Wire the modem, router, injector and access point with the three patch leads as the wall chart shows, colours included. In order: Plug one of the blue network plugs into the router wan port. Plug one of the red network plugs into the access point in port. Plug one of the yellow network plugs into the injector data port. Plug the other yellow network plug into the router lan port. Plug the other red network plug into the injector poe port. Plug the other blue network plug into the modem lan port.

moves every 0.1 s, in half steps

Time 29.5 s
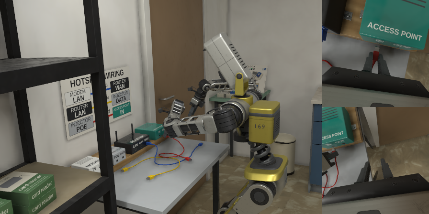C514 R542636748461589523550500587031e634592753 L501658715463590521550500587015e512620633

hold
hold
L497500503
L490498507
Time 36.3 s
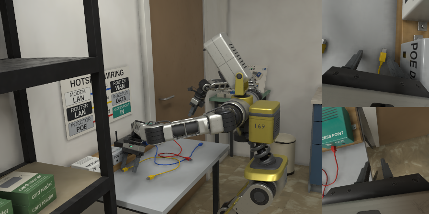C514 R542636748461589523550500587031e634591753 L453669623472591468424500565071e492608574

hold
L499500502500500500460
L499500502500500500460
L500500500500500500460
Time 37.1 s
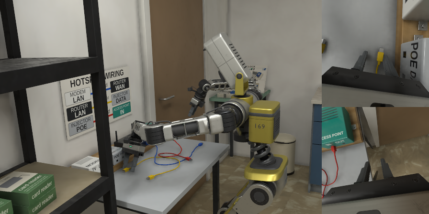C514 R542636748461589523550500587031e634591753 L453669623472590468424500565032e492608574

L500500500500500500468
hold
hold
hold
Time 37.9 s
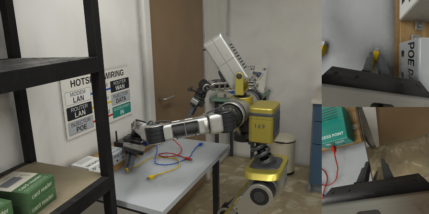C514 R542636748461589523550500587031e634591753 L453667624471590469427500569015e492607573

L502454501498532499500
L501458503498536499500
L502470505500538500500
L501476507499540502500
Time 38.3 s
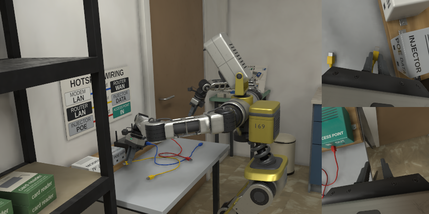C514 R542636748461589523550500587031e634591753 L454659624464590477448500585015e492603567

L501480507499538502500
L504480506500538500500
L504480506502538501500
L504480506500538500500
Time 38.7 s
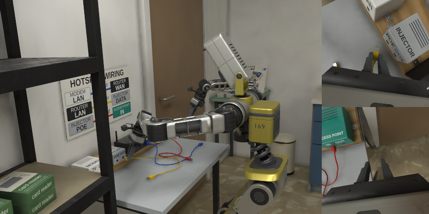C514 R542636748461589523550500587031e634591753 L454654626458590489474500597015e494601562

L505482509500540500500
L505480509500540500500
L506480507500538500500e512488475
L505484509502538501500e510488478
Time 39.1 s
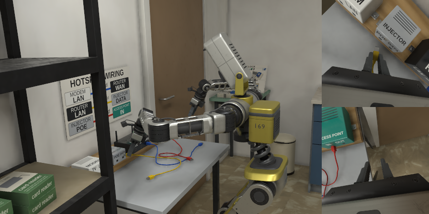C514 R542636748461589523550500587031e634590753 L455650627456590501504500600015e496599556

L506492511502538501500
L507500514500538500500
L509504515500538500500
L509510515500538500500
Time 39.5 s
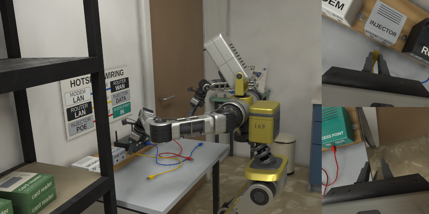C514 R542636748461589523550500587031e634591753 L456649630457590513529500596015e497599552

L506512516502534501500
L500518515502524501500
L492524512500512500500
L489528510500506500500
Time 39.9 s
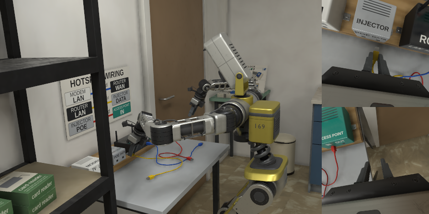C514 R542636748461589523550500587031e634591753 L457653633461589522549500587015e498601552

L488528508
L491522505
L494512504
L497506503
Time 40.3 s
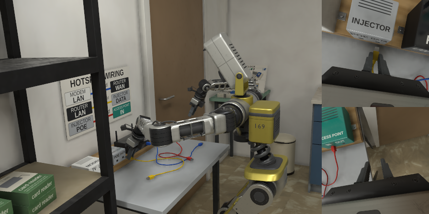C514 R542636748461589523550500587031e634591753 L455657634461589523550500587015e497602553

hold
hold
L500500500
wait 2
L495500502
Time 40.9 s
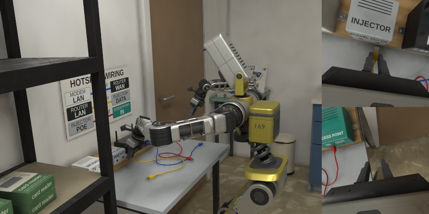C514 R542636748461589523550500587031e634591753 L454658635461589523550499587015e497603553

L489500506497500501500
L486500507
L485500509
L485500509
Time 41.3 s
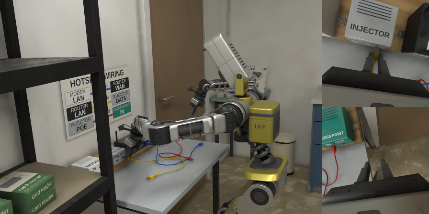C514 R542636748461589523550500587031e634591753 L452658636461589522550501587015e496603556

L485500509
L482498510502500501500
L479500512
L477500512
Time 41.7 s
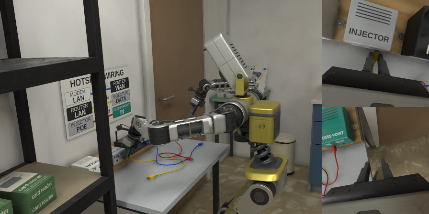C514 R542636747460589523550500587031e634591753 L450658637462590521550500587015e495603558

L476498513
hold
hold
L489500506
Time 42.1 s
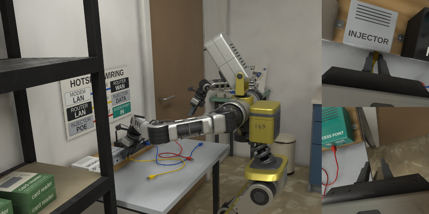C514 R542636747460589523550500587031e634591753 L449658638463591521550500587015e495603559

L495500502
L500498500
L503498497
L505498498
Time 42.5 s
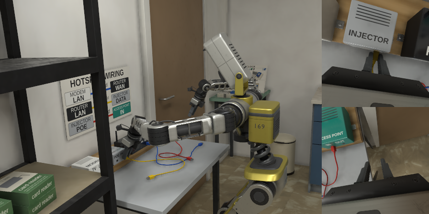C514 R542637748461589523550500587031e634591753 L449658638461589522550500587015e495603558

Le500492500
Re500502500
hold
hold
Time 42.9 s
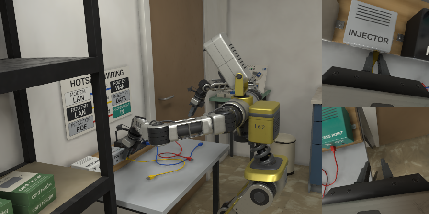C514 R542637748461589523550500587031e634591753 L449658638461589522550500587015e495603558

L505498498500500500516
hold
hold
hold
L501498498
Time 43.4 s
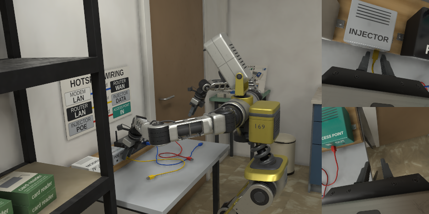C514 R542636748461589523550500587031e634591753 L450658637461589522550500587031e495603557

L506486496
L512472492500498500500
L522460486498494499500
Re500498500 L530456478499488497500e508476482
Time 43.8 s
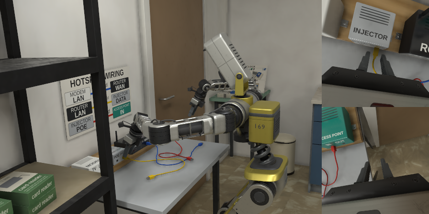C514 R542636748461589523550500587031e634591753 L452653636460589521548501588031e496601555

L532470473499478497500
L532488468498470495500
L533502467498466495500
L533504467498464495500
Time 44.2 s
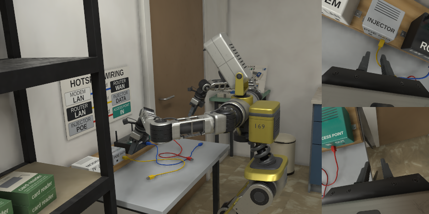C514 R542636748461589523550500587031e634591753 L459649629459591513529500596031e498598552

L534506469498462495500
L534504469498462495500
L534504469498464495500
L534504469501464494500
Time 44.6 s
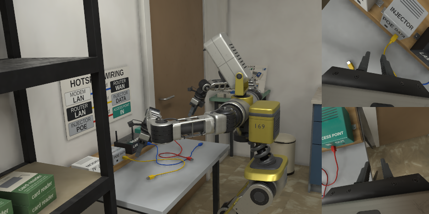C514 R542636748461589523550500587031e634591753 L467650622461592500502500600031e498599551

L534506469501462494500
L535504467501462494500
L534504469501464494500
L534504469500464496500
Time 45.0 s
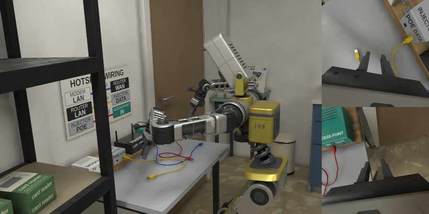C514 R542636748461589523550500587031e634591753 L474651615466594491474500597031e499599549

L536506470500462496500e506496492
L536504470502462495500
L534504469502464495500
L533506471502466495500
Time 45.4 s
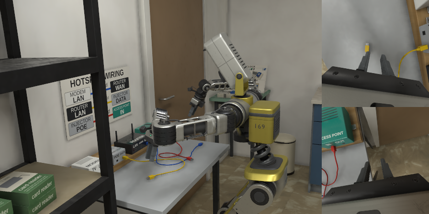C514 R542636748461589523550500587031e634591753 L481651610472595485451500587031e501599546

L526512477502472496500
L517516482501478498500
L508516486501488498500
L501514494501496498500
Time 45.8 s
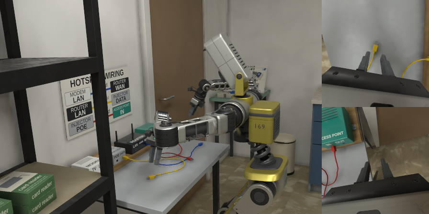C514 R542636748461589523550500587031e634591753 L486654605477595481435500576031e503600543

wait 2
L500500500
hold
L498502499
L495512496500502500500
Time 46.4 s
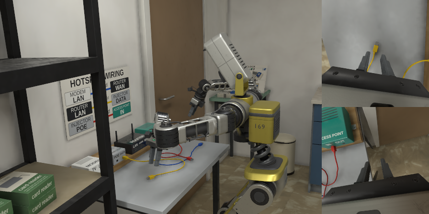C514 R542636748461589523550500587031e634591753 L486656604478596481435500576031e503601543

L490526493500504500500
L487542490500506500500
L485552489500508500500
L490548493500506500500
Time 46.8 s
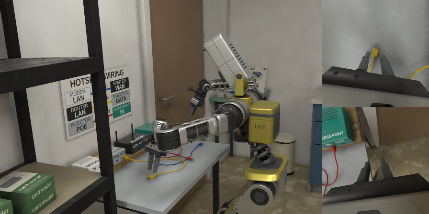C514 R542636748461589523550500587031e634591753 L483664602477596482438500579031e504603541

L495538498
L500524500
L500512500
L500504500
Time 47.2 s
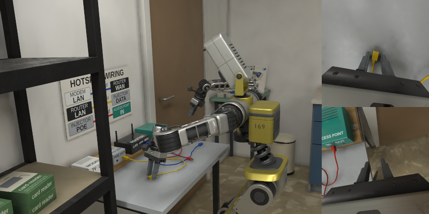C514 R542636748461589523550500587031e634591753 L482670602477596482439500579031e504605541

hold
L500500500500500500469
hold
hold
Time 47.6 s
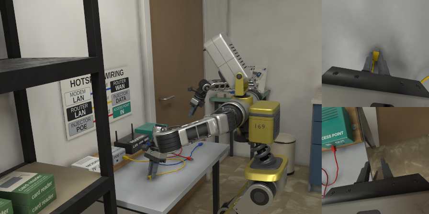C514 R542636748461589523550500587031e634591753 L482670602477596482439500579015e504605541

hold
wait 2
L500490500500502500500
L500478500500504500500
L499462506500510500500
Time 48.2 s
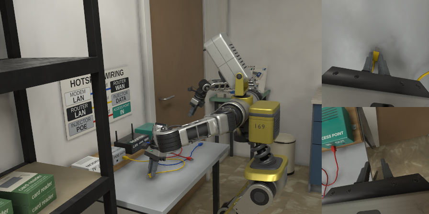C514 R542636748461589523550500587031e634591753 L482667602477596483441500581015e504604541

L499450513499516502500
L495446526499524502500e491478511
L491450538500530500500
L491454549500534500500
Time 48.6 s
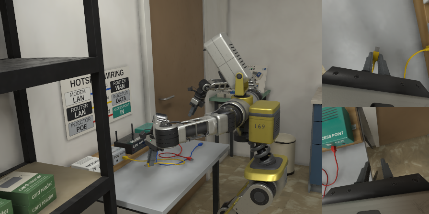C514 R542636748461589523550500587031e634591753 L481656609473595487457500590015e503600543

L491458553500536500500
L489466557499536502500
L488478560499536502500
L488490565500536500500
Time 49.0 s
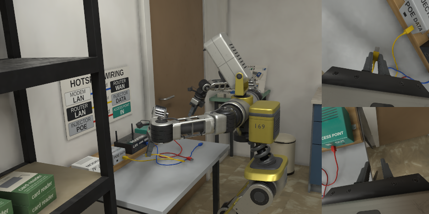C514 R542636748461589523550500587031e634591753 L479649621470595494484501599015e498598551

L487498567502538501500
L487504567502538501500
L489504568501536503500
L488504569501536503500e485494546
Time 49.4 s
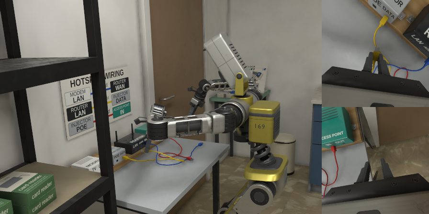C514 R542636748461589523550500587031e634591753 L476650634469595502508500600015e494599561

L488504569502538501500
L488504569500538500500
L489504568500536500500
L489506563502532501500
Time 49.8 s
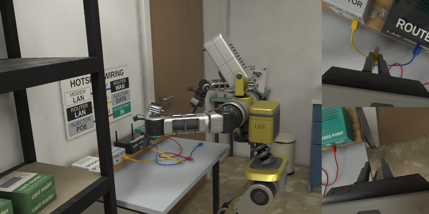C514 R542636748461589523550500587031e634591753 L473651651471595511538501592015e491598571

L488510556502528501500
L486516540502520501500
L487522525502510501500
L487526514
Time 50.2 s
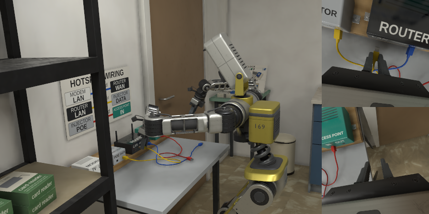C514 R542636748461589523550500587031e634591753 L471655659473595516549500587015e491600578

L487526509
L489518504
L495512502
L497506501
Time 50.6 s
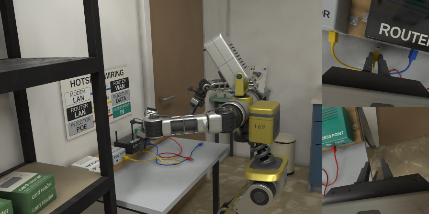C514 R542636748461589523550500587031e634591753 L469658660472595516549500587015e491602579

hold
L500500500
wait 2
L494502504499502502500
L489502506
L486500507501500503500
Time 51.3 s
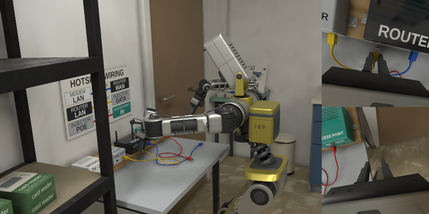C514 R542636748461589523550500587031e634591753 L468659660472595516550501587015e491602580

L485500509
L485500509
L485500509
L482500510
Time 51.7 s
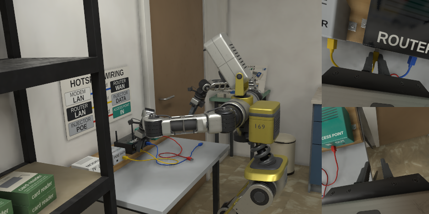C514 R542636748460589523550500587031e634591753 L465659662471594516550500587015e490603582

L482500511
L479500512
L476500513
L480500511
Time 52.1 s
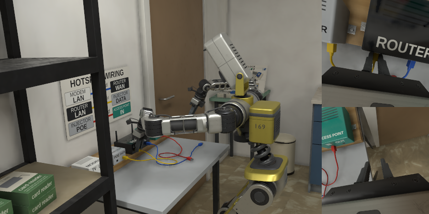C514 R542636747460589523550500587031e634591753 L463659663473595515550501587015e490603584

L482500510504500506500
L489500506
L494500504
L500500500503500503500
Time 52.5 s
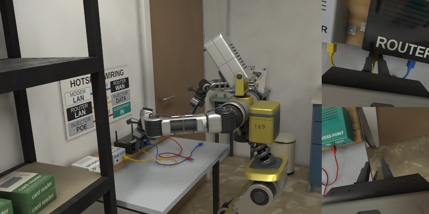C514 R542636748460589523550500587031e634591753 L463659663472595515550501587015e490603583

L503500497
L505500498
hold
hold
